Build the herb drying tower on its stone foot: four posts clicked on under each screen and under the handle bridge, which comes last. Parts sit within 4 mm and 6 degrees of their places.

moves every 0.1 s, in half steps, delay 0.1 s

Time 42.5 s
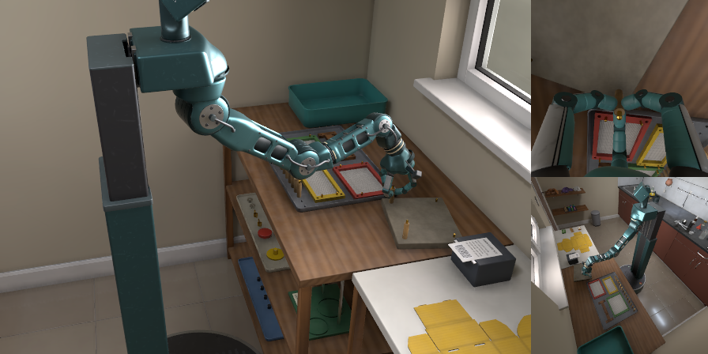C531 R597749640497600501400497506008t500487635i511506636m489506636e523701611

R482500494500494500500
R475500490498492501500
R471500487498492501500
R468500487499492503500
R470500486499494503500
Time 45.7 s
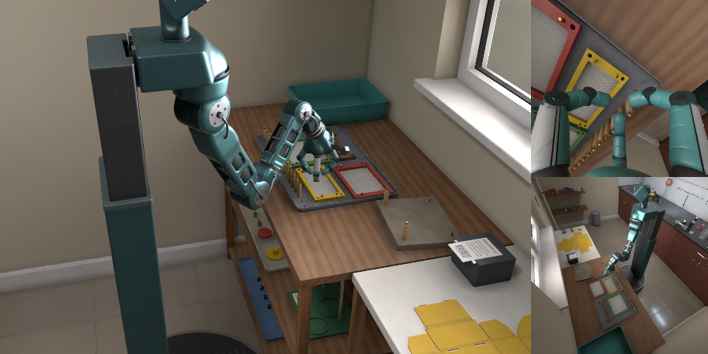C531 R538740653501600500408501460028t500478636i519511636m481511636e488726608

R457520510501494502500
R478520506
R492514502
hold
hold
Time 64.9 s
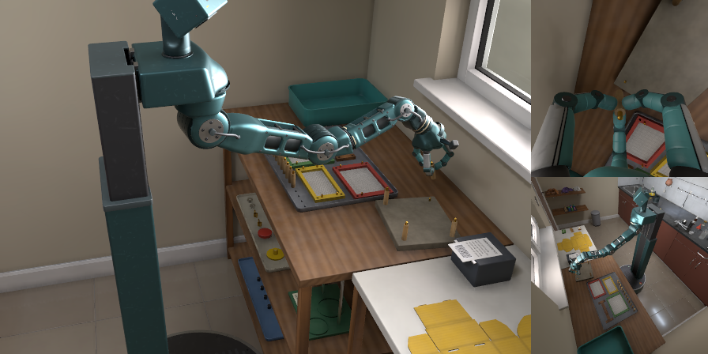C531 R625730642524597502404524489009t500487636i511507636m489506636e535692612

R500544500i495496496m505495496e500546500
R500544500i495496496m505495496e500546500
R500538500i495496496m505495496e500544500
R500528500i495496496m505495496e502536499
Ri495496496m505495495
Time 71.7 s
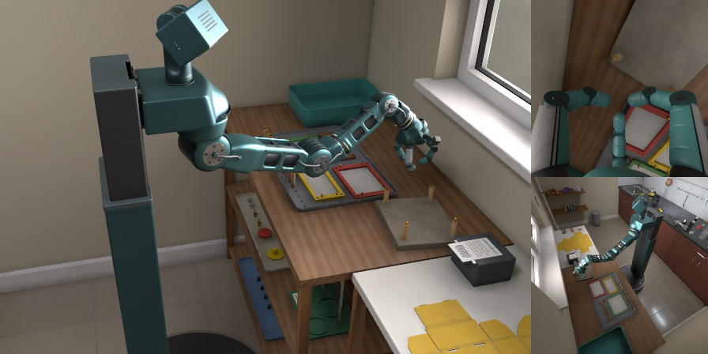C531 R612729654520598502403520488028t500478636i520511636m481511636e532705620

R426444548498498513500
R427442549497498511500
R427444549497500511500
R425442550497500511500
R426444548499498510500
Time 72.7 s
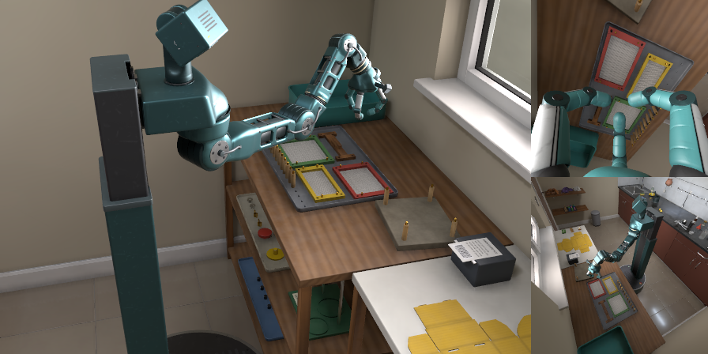C531 R573700679503600500401502487028t500478636i520511636m481511636e521687641

R474490516
R486502508499500503500
R491510505
R498508504
hold
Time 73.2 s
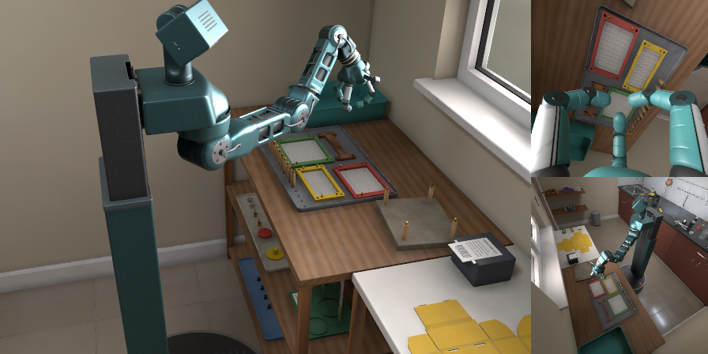C531 R566698684500600500401500487028t500478636i520511636m481511636e518684644

R502500499
hold
hold
B500500496
B499500489
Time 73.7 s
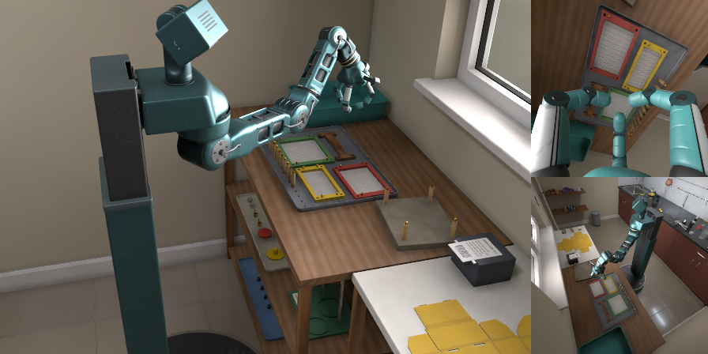C531 R566698684500600500401500487028t500478636i520511636m481511636e518685644

B499500480
B498500471
R501500497 B498500463
B497500456
R501500497 B497500449
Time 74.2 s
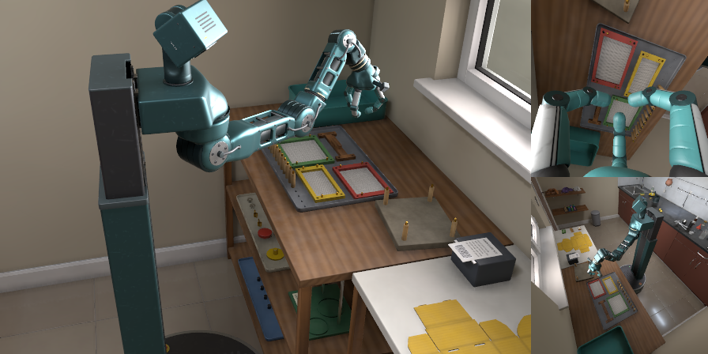C531 R574698674500600500400500495028t500478636i520511636m481511636e522685638

B496500442
B495500436
R502498499 B495500431
B495500427
B495500422
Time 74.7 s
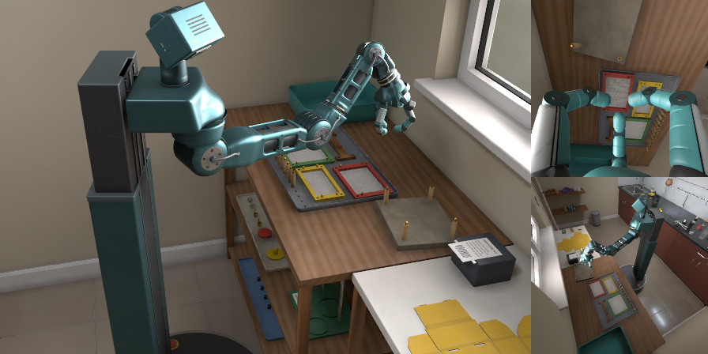C531 R591698643500600500401500516028t500478636i520511636m481511636e532685619

R499502498 B495500419
R499500498 B495500416
B494500415
B494500414
B494500414
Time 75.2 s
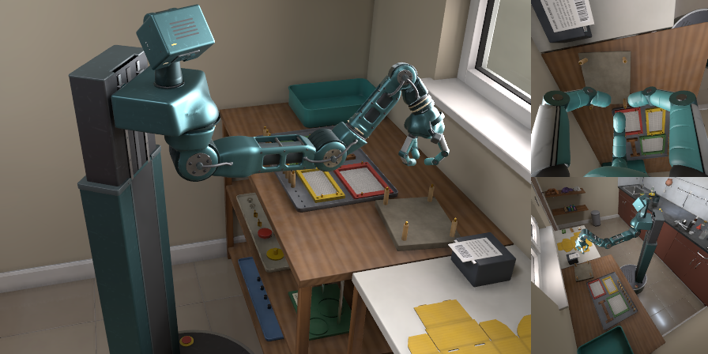C531 R602698596500600500410500544028t500478636i520511636m481511636e539685591

B494500415
B494500417
B495500419
B495500422
B495500427
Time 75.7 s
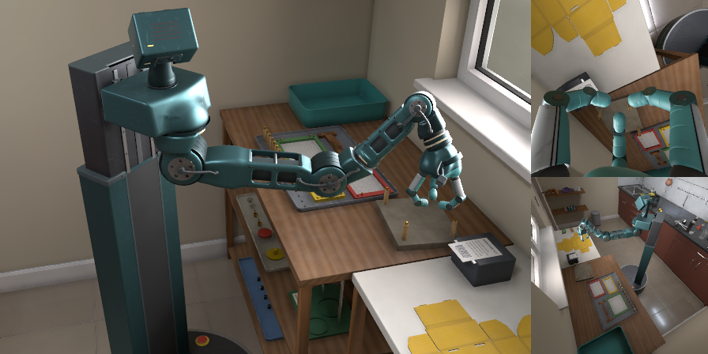C531 R599698547500600500428500570028t500478636i520511636m481511636e537685561

B495500432
B495500437
B496500443
R501500502 B497500451
B497500459
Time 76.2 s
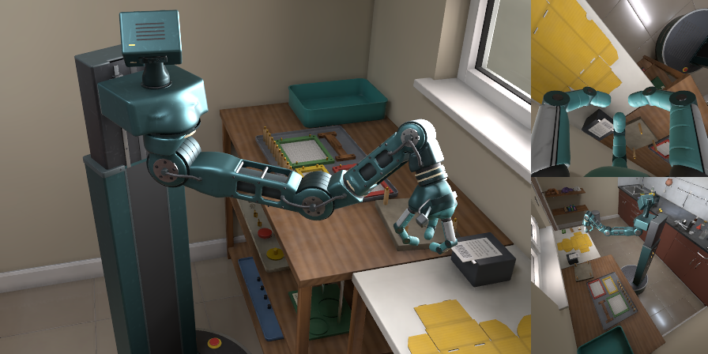C531 R585698510500600500447500585028t500478636i520511636m481511636e529685538

B497500466
R499500503 B498500474
B499500482
R502500503 B499500491
B497500500
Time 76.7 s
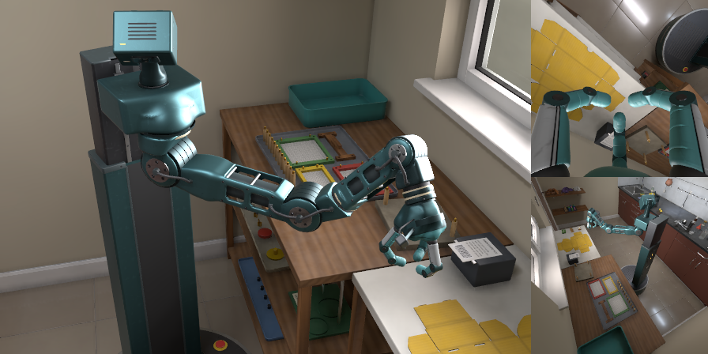C531 R576698494500600500457500591028t500478636i520511636m481511636e523685528

B490500513
B479499528
B468499541
R497494511 B458498551
B451497560
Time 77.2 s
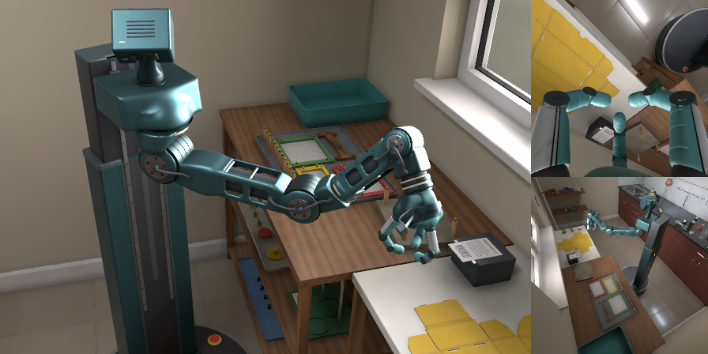C531 R577699510499600500451499587028t500478636i520511636m481511636e522685541

B445497569
R498500501 B442496573
B440496576
B441496575
B445496569
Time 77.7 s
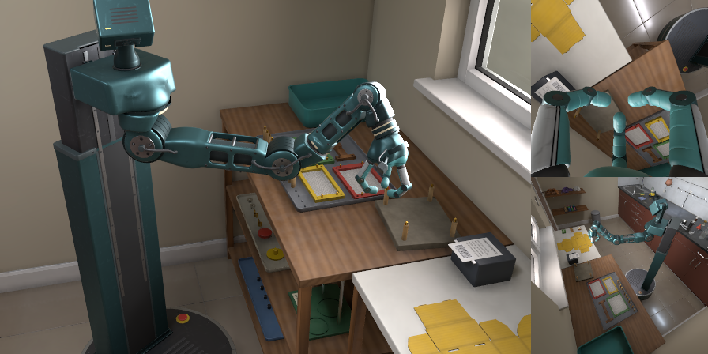C531 R571699572499600500431500572028t500478636i520511636m481511636e510685587

B450497564
B458498553
B467498542
B477499530
R504502495 B488499515
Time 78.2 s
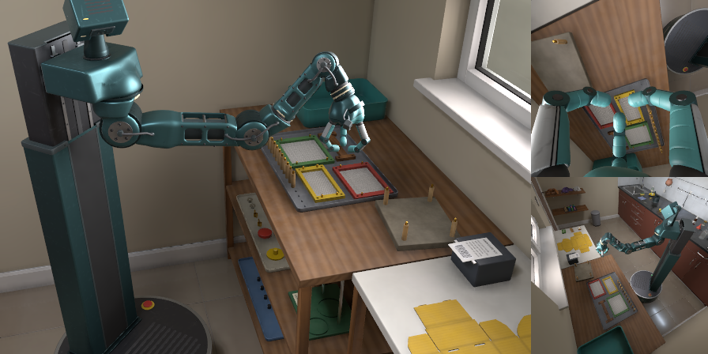C531 R552698621500600499417500555028t500478636i520511636m481511636e490685623

R504502491
hold
hold
hold
hold
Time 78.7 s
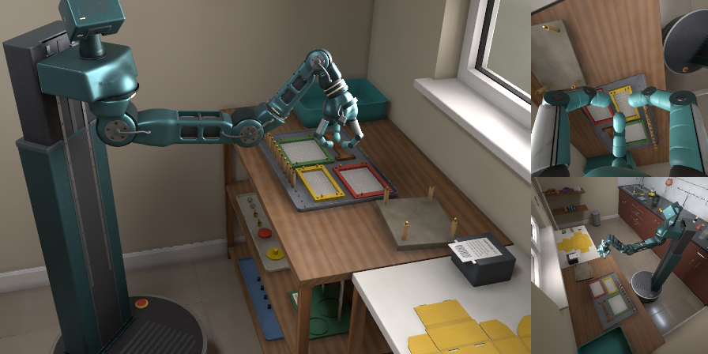C531 R550699625500600500416500554028t500478636i520511636m481511636e487685626

hold
R502500499
hold
hold
hold
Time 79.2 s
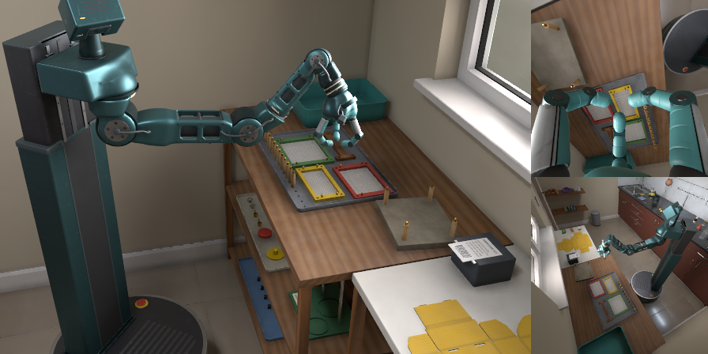C531 R550698626500600500415500553028t500478636i520511636m481511636e487685626

B501500501
B504500507
B509500519
B516501535
R502502503 B523501549
